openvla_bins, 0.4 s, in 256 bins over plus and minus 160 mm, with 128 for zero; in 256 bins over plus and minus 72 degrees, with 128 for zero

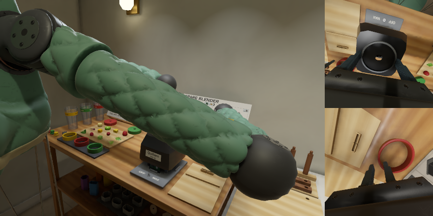R 266 222 898, -4 96 28, -17 -29 94, 26. L 9 102 847, -3 96 29, -84 -18 51, 96. Base. Camera 524, 3 -96 -28

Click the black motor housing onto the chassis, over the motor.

128 128 127 128 128 128 61 128 133 129 128 128 128 203 128 128 128
